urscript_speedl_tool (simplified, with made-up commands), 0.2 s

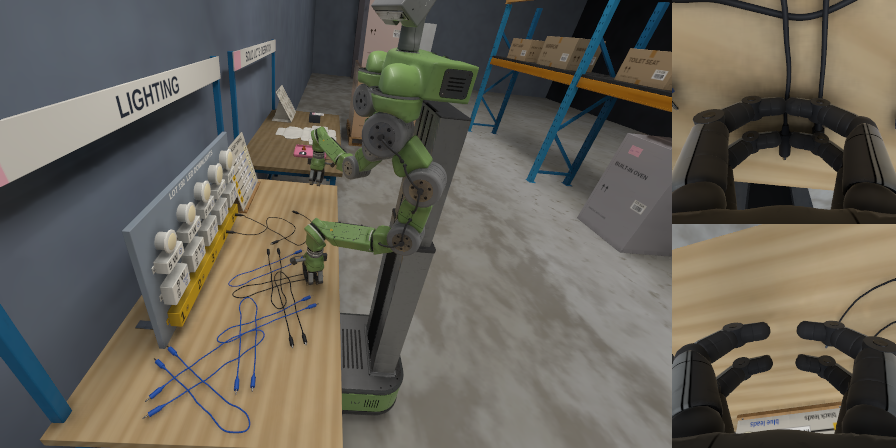R -31 717 1499, 0 100 0, -18 0 -98, 22, tips 18 -19 131, 18 19 131, -18 19 131, -18 -20 131. L -13 856 923, -4 99 11, -32 -12 94, 0, tips 18 8 131, 18 -5 131, -18 -10 130, -18 13 129. Base. Camera 1636, 5 54 84, 100 -10 0

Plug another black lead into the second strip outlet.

right: speedl(in_tool([0.000, 0.000, 0.000, 0.00, 0.00, 0.00]), a=5)
right: rq_move(210)
right: set_thumb([0.000, 0.000, 0.000])
right: set_index([0.000, 0.000, 0.000])
right: set_middle([0.000, 0.000, 0.000])
right: set_ring([0.000, 0.000, 0.000])
left: speedl(in_tool([-0.002, 0.004, -0.025, 0.00, 0.00, 0.00]), a=5)
left: rq_move(255)
left: set_thumb([0.000, -0.006, -0.002])
left: set_index([0.000, 0.004, -0.005])
left: set_middle([0.000, 0.005, -0.004])
left: set_ring([0.000, -0.005, -0.004])
set_base([0.000, 0.000, 0.00])
